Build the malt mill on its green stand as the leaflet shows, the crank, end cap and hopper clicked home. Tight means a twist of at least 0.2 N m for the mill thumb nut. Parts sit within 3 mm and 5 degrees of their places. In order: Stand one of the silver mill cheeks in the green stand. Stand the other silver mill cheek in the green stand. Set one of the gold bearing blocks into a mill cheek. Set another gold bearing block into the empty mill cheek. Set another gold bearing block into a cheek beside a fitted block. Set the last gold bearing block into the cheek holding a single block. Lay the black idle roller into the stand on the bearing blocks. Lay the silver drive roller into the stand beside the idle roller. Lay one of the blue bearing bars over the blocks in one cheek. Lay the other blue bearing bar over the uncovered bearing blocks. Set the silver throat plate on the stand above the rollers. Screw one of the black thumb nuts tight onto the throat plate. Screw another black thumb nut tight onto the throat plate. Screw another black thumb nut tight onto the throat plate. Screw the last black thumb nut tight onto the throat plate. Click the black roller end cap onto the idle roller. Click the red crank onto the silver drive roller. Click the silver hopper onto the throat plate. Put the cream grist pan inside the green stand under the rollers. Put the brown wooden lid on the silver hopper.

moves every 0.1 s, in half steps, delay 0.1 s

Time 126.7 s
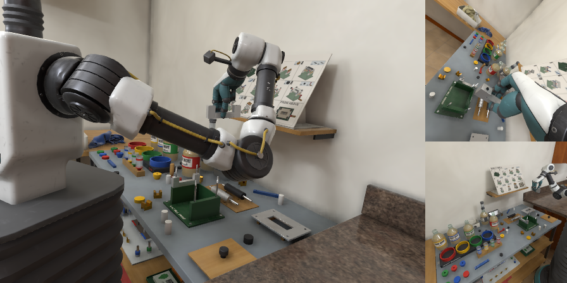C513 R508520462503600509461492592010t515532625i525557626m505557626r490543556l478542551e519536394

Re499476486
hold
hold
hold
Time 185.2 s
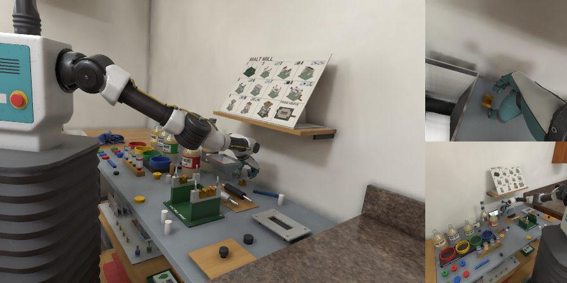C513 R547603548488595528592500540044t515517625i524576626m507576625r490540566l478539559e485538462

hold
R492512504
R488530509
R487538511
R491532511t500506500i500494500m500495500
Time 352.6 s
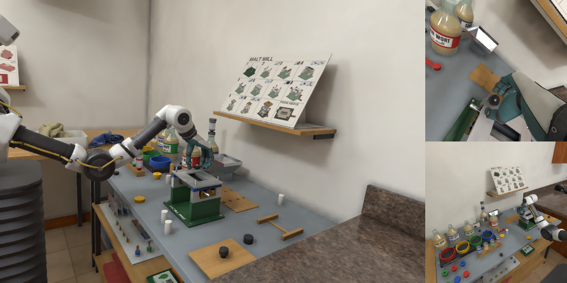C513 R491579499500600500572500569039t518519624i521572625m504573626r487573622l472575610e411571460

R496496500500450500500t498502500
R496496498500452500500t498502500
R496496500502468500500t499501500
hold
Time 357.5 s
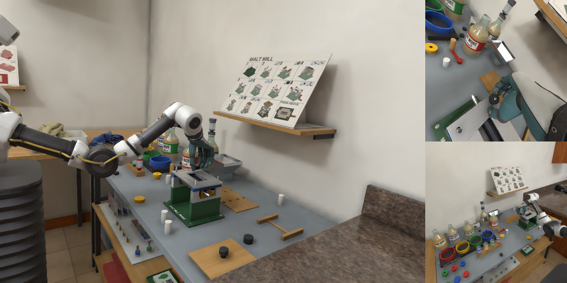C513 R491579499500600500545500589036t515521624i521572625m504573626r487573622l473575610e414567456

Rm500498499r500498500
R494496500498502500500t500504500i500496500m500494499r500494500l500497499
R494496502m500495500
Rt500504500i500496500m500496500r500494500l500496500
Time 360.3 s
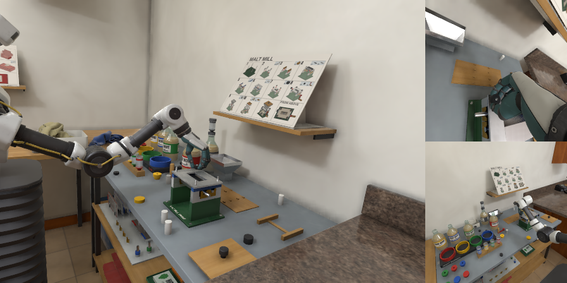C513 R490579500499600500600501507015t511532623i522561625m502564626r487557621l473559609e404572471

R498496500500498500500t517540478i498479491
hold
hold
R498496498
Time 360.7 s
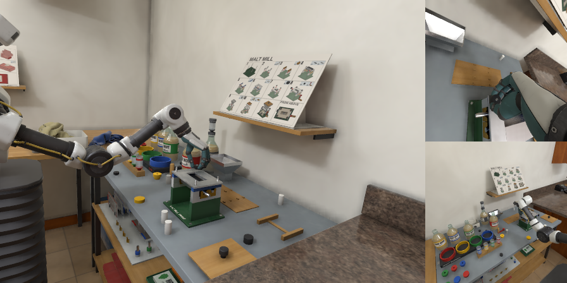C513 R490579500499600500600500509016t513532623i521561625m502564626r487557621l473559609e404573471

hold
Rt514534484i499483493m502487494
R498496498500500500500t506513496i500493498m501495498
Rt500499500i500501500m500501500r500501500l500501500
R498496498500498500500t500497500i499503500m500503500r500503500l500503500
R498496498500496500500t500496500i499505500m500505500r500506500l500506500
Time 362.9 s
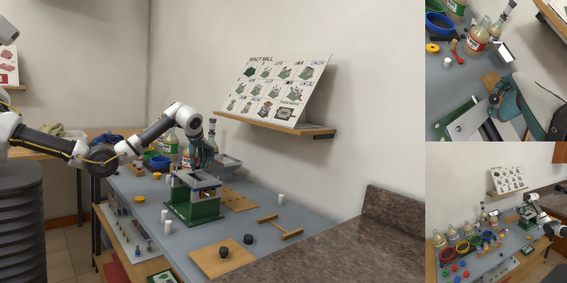C513 R490579498500600500544500590036t515521625i521573625m504572626r487572621l472575609e415567456

R496498502t500505500i500496500m500494500r500496500l500495500
R496498504
R496498504498502500500t500505500i500496500m500494500r500496500l500495500
R496498502498504500500t500505500i500496501m500494500r500496500l500495500
R496498500500516500500t500505500i500496501m500494500r500496500l500495500
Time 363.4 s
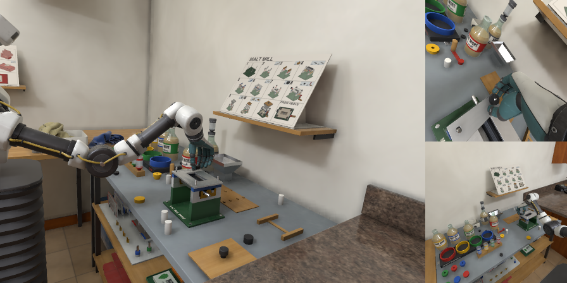C513 R490579499500600500545500590028t515525625i521569625m504567626r487568621l472570609e414567456

R498498500500526500500t500505500i500495500m500494500r500496500l500495500
R498498500500536500500t500506499i500492499m501499499r500496500l500494500
R498498500500540498500t501508498i500493498m501496498r500492500l500493500
R496498500500542498500t504525491i499486495m501492496
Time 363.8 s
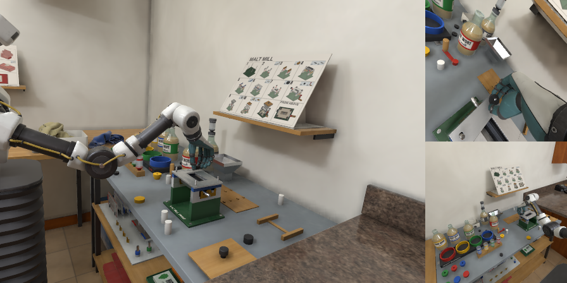C513 R490579499499600500558501582021t514528625i521565626m504563626r487564621l472564609e413569458

R496498500500540500500t507539482i499479491m500488495
R498496500500540500500t509542478i499476490m500486494
R498496502500542500500r500499500
R498496502500542498500i497476490m501486494
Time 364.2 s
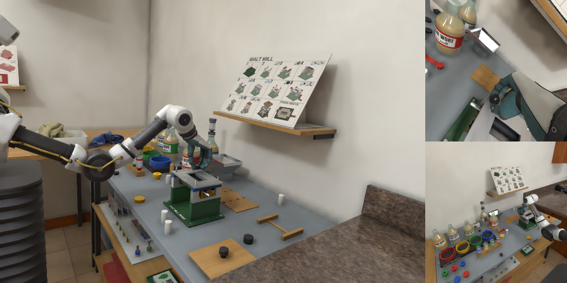C513 R490579499500600500580500560015t511532623i525562625m503562625r487557621l472558609e409573462

R498496504500538498500t512540479
R498496504500530500500m501485494
R498496506500520500500t514539479i491477489
R498494506500514500500
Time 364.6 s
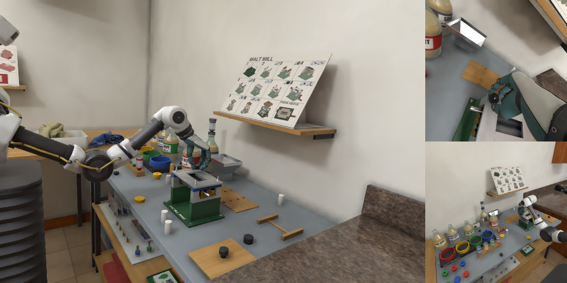C513 R490579498500600500592500539012t509534623i529560625m503560625r487556621l472558609e406574465

R498494506500512500500t516539479i490476489m502489495
R498494506500514500500i488477488
R498494506500514500500t517539478i490475488
R498496506500524500500t519540478i496474488
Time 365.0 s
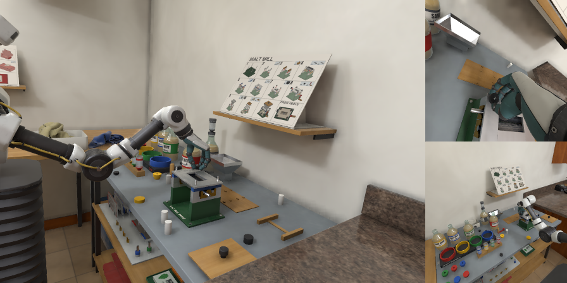C513 R490579498500600500595500531013t508533623i524562625m504559625r487556621l472558609e406574466

R498494504500532500500i497475489
R496496500500498500500
R494496506t519540477i498473488m500493497
Ri489469484m500498499
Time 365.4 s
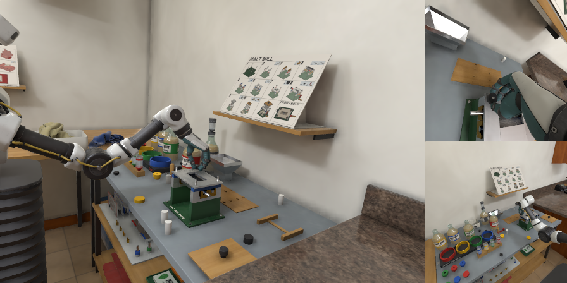C513 R491579497500600500597500523008t512534623i532561625m505554623r487556621l472558609e405574467

hold
Rt517539478m500497499
R498496502500500500500t519539477i495468485
R496496504i497470486
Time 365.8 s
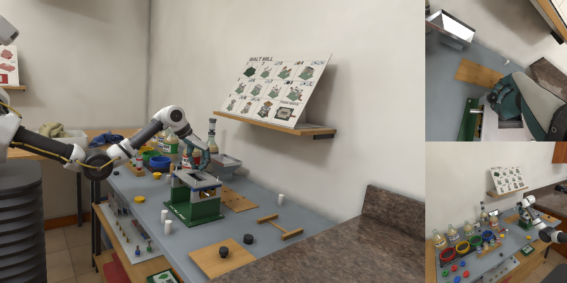C513 R491579497500600500597500526011t512534623i523565626m504555623r487556621l472558609e405574467

hold
Rt515538479i499471488m500496498
Rt515537479i498470487
hold
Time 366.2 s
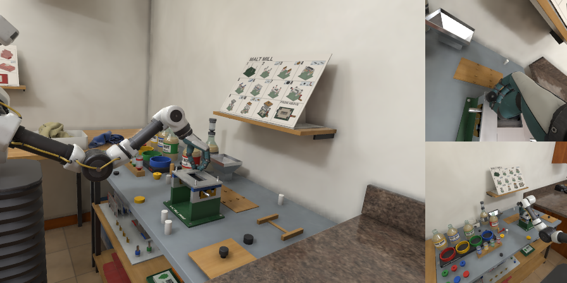C513 R491579496500600499597500525008t515535623i522565626m504550621r487556621l472558609e405574466

R497496512t509522491i499482494m500501500
R497496514502498500500t501502500i501498500m500502501
R495496516t500498500i501502500m500504501r500502500l500502500
Rt501497500i500504500m500506502r500505500l500505500
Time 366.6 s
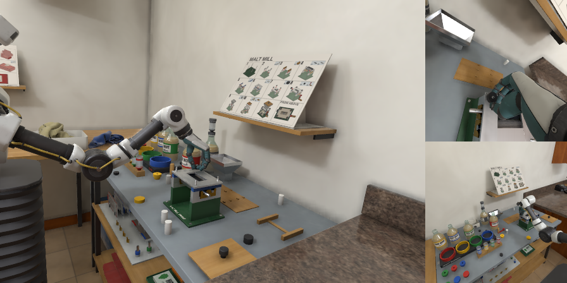C513 R491579497501600500597500526011t513532624i522566626m504550621r487557621l472559609e405574467

R495490512t503492499i500508499m500514502r500512500l499511500
R495474512t503486500i500512499m500523503r500511500l500513500
R497460512t503487501i500506500m500526504r500511500l500511500
R498454508500496500500t500494501i499500500m501521503r500507500l501508500
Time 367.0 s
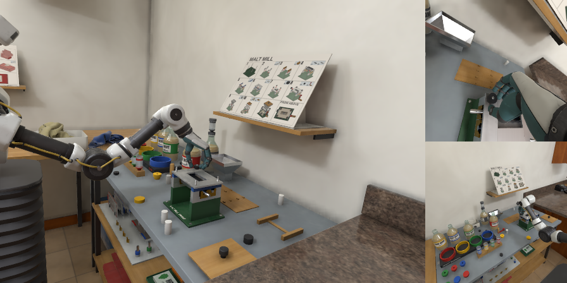C513 R490577498500600500597500526034t515522623i522576625m504566623r487568621l472571609e405574467

R502468496498486502500t500500501m500505502l501504500
R507486490496468506500m500498501
R513498487494448506500m500495500
R517502485496434506500m500497500
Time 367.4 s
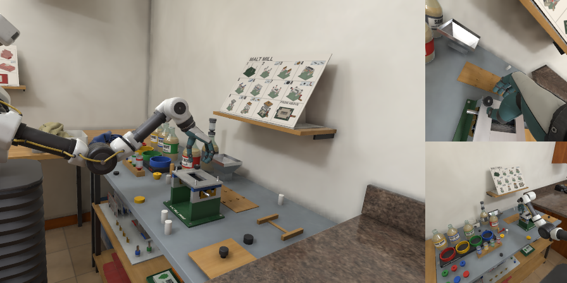C513 R492573498497600497590504544040t516520624i521574626m504575625r487573621l473576609e410567465

R517498483500428504500
R513492481504428500500
R509488483508436496500
R505486486510450495500
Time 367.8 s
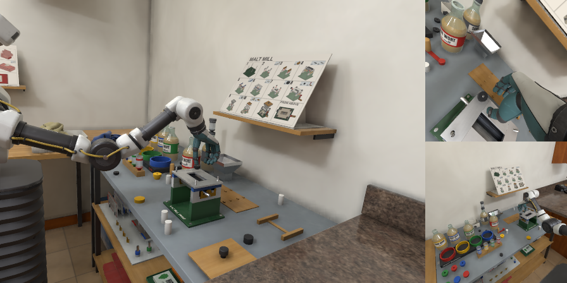C513 R495573494497600497563504577039t516520624i521574626m504574625r487573621l473576609e415562459

R503488490508470496500
R500492496504486498500
hold
hold
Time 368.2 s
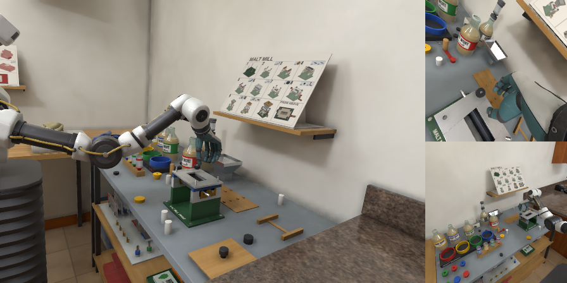C513 R497572493500600500547500588039t516520624i521574626m504574625r487573621l473576609e418558454

hold
hold
B498496504
B494489512
B489481520
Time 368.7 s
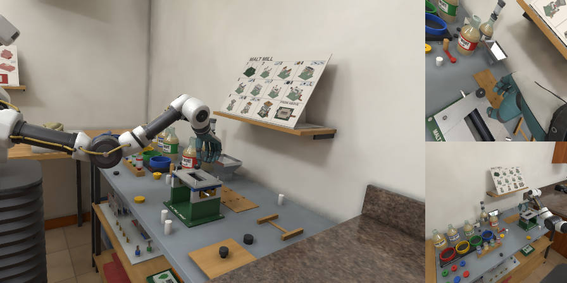C513 R496572493500600500547500588039t516520624i521574626m504574625r487573621l473576609e418558454

B486473527
B483467534
B481463539
B479461541
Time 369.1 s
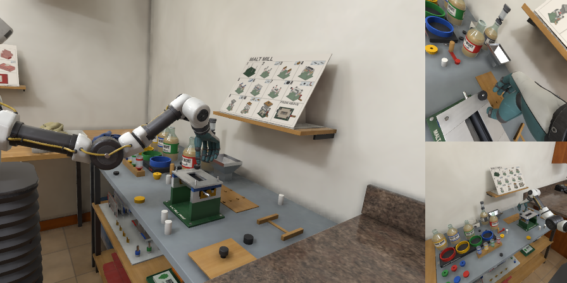C513 R495571495500600500540500592039t516520624i521574626m504574625r487573621l473576609e420558450

B479461541
B481463538
B483467534
B486473528
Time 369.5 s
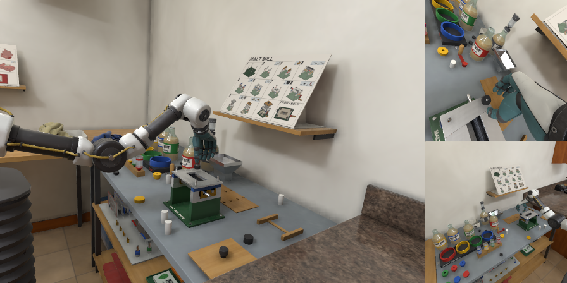C513 R492572499499600500528500596039t516520624i521574626m504574625r487573621l473576609e424558444

B490480521
B494488513
hold
hold
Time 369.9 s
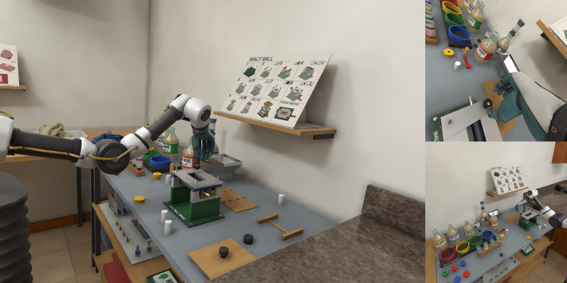C513 R491572501499600500522500597039t516520624i521574626m504574625r487573621l473576609e425558443

hold
hold
hold
R497494486500502500500
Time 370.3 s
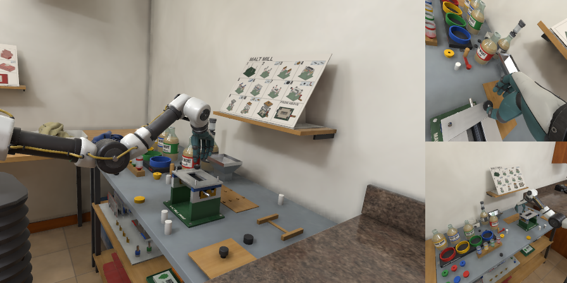C513 R491572501499600500522500597039t516520624i521574626m504574625r487573621l473576609e426558442

R497492480
R495492484500502498500
R496494492
hold
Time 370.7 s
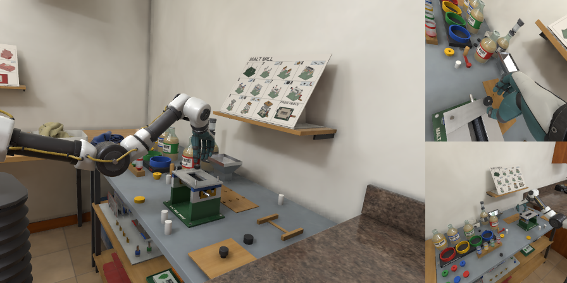C513 R491571498500600500524500597039t516520624i521574626m504574625r487573621l473576609e426560441

hold
hold
R496508502
R496518504
R494526504
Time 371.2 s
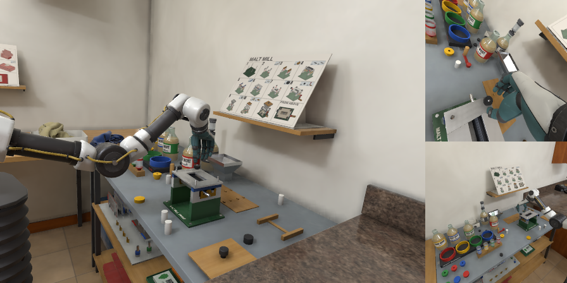C513 R491572498500600500524500597039t516520624i521574626m504574625r487573621l473576609e426561441

R496524502
R496522500
R496520500
hold
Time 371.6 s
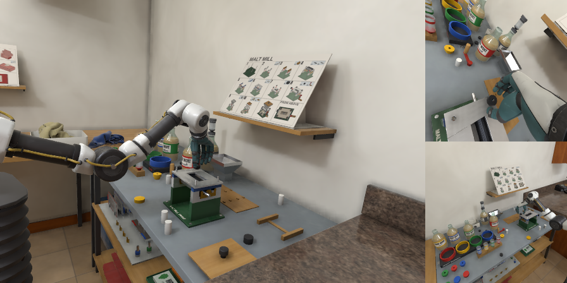C513 R490578499500600500524500597039t516520624i521574626m504574625r487573621l473576609e425564440

hold
R496496500
hold
hold
R489498515t500504500i500497500m500499500r500497500l500496500
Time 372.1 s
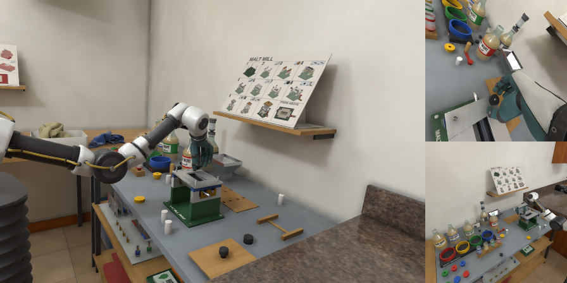C513 R490579499500600500524500597039t516520624i521574626m504574625r487573621l473576609e425565440

R482498531498500502500t501516497i500491498m500495499
R484496543t500506499i500496499m500498499l500497500
R496496542t501519495i500492498m500495498r500495500l500495500
R512496539t504533490i500489497m500494498l500496500
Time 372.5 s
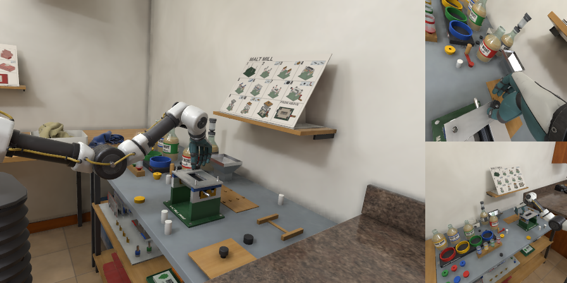C513 R489579504499600499524502597040t513514625i521567624m504570624r487570621l473572609e423561444

R528496529t505543487i500487496m500493498
R533496514504500498500t504551483i500488496m500493498
R534496502t500550484i500494498m500497499
R524498491t496546486i500500501m500499500
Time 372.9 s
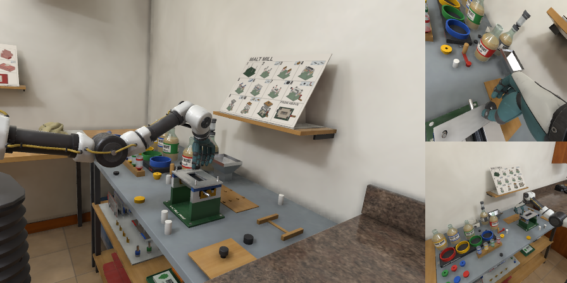C513 R493579503498600498524503597029t527513625i521552620m504562622r487566621l473569609e425554445

R509496485t488513499i500518505m500508503r500504500l500504500
R491496486t485512499i500517505
R480496493t483510499
R474496501t483512499i500504501
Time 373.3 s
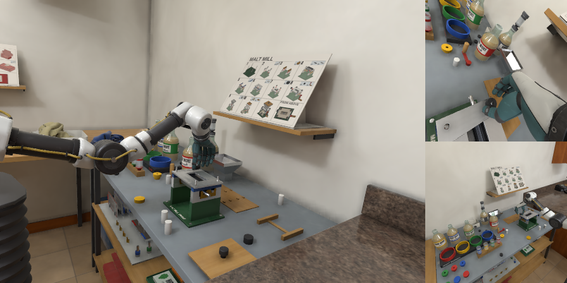C513 R492579502499600499524501597035t524518625i521568625m504569625r487570621l473572609e425559443

R473496516t484512498
R482496529t487513497
R496496538t492514497
R518496537t496517497
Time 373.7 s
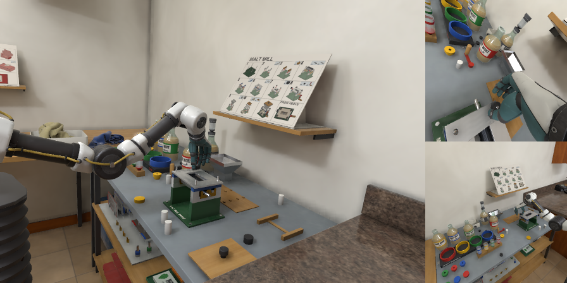C513 R488579504499600499525501597042t509513625i521569625m504570625r487570621l473572609e423562445

R532496528t498523496
R539496510t498530495
R538496492t494537494
R525496479t491542493
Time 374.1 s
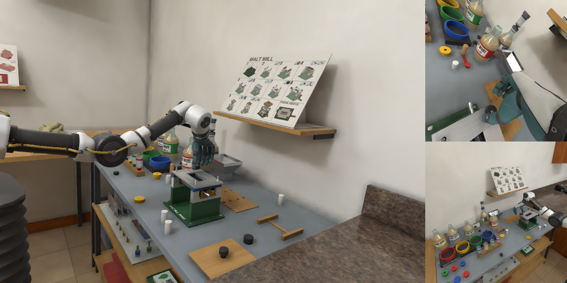C513 R492579505498600498525502597051t521504625i521569625m504570625r487570621l473572609e424554446

R511498473t487543491
R493498478t486542490
R479496489t485537489
R474496507t485532489
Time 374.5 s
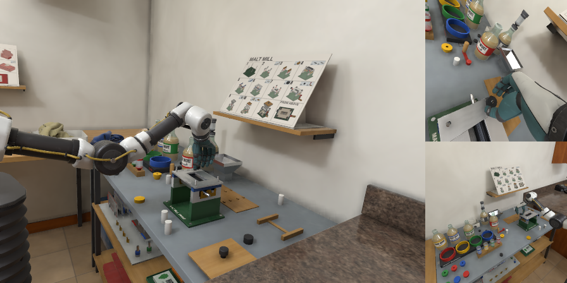C513 R491579500499600499525501597030t518525624i521569625m504570625r487570621l473572609e425562442

R475496525
R486494541t492525490
R499494550t496526491
R517494549t500528491
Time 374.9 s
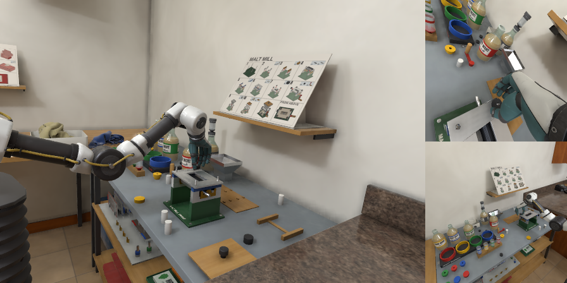C513 R488579502499600498525502597034t507521624i521569625m504570625r487570621l473572609e423564443

R532494540t502533491
R539496520t502538491
R538496502t498543490
R525496489t494546489
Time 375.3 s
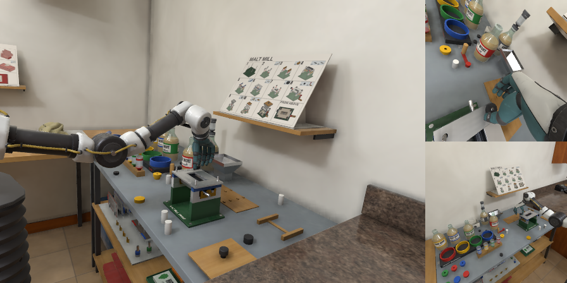C513 R492579504498600498525502597048t518507625i521569625m504570625r487570621l473572609e424555446

R511496479t490546489
R493498482t487543488
R481496491t485539487
R476496509t486534487
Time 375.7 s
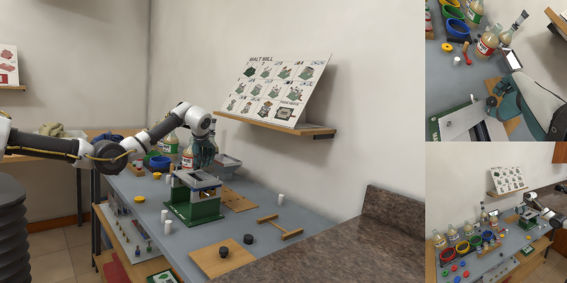C513 R491579500499600499525501597030t517525624i521569625m504570625r487570621l473572609e425562442

R477494525t489529488
R486494541t492527489
R499494550t496527490
R517494551t500529491
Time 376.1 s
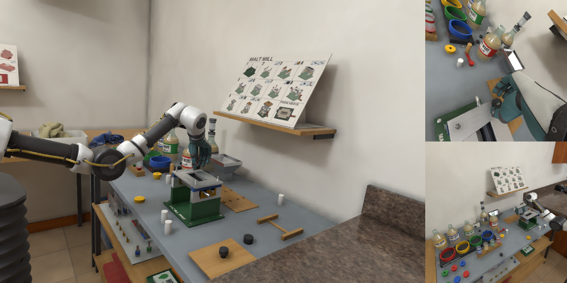C513 R488579502499600498525502597033t506521623i521569625m504570625r487570621l473572609e423564443

R532494540t502533491
R541494522t501539490
R540496504t498543490
R529496486t494546489
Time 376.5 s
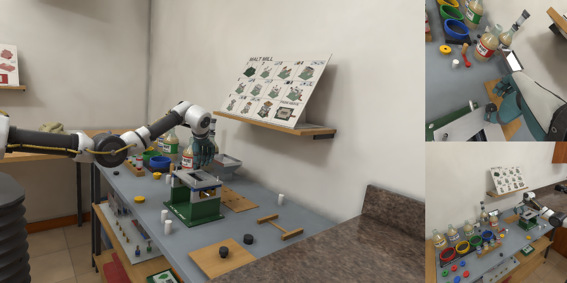C513 R492579504498600498525503597048t518507625i521569625m504570625r487570621l473572609e424555446

R515496475t489546488
R495498474t486544487
R475496485t484539487
R464496506t485533487
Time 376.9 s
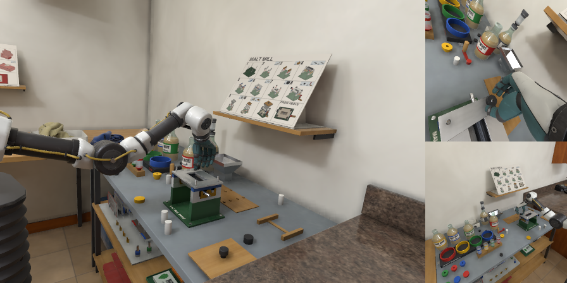C513 R491579499499600499525501597027t516528623i521569625m504570625r487570621l473572609e425563441

R466494530t489527489
R479492551t494523490
R498492564t500523491
R521492561t503527492
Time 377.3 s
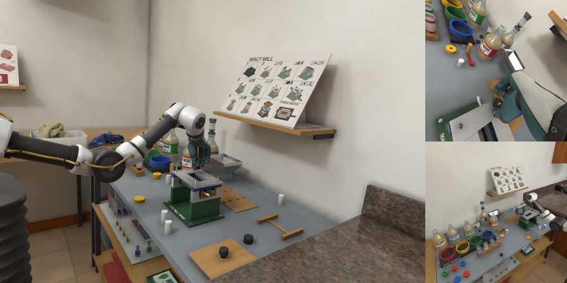C513 R488580503499600498526502597037t502518623i521569625m504570625r487570621l473572609e423563444

R541492548t506534492
R549494523t505540492
R548496499t501544491i500503500m500502500r500503500l500502500
R533496478
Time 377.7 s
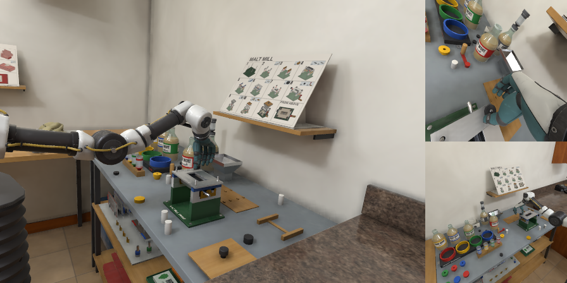C513 R493579505498600498526503597052t519503625i521570625m504570625r487570621l473572609e424553447

R514498465t489547490l500502500
R488498469t487544489
R461498480t496528490
R457494486t501490504
